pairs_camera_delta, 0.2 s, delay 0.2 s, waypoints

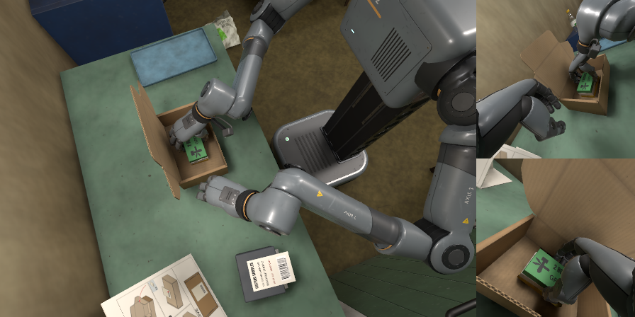R -143 -50 860, 1 30 95, -93 35 -10, 54, tips 17 11 124, 27 82 124, 6 82 124, -16 82 121. L -44 86 698, -15 22 96, 90 43 4, 25, tips 17 -26 123, 25 -67 124, 6 -69 125, -15 -69 121. Base. Camera 1657, -1 -29 -96

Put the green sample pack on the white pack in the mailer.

R: position x=+0 y=+0 z=+2 rotation rx=+0.2 ry=+0.3 rz=-0.1 grip=+7 thumb thumb_x=+0 thumb_y=-4 thumb_z=+0 index index_x=+0 index_y=+4 index_z=+0 middle middle_x=+0 middle_y=+4 middle_z=+0 ring ring_x=+0 ring_y=+5 ring_z=+0 | L: position x=-1 y=+0 z=+0 rotation rx=-0.1 ry=+0.2 rz=+0.0 grip=+1 thumb thumb_x=+0 thumb_y=+1 thumb_z=+0 index index_x=+0 index_y=+0 index_z=+1 middle middle_x=+0 middle_y=+0 middle_z=+0 ring ring_x=+0 ring_y=+1 ring_z=+0 | base forward=+1 left=+0 turn_left=+0.0
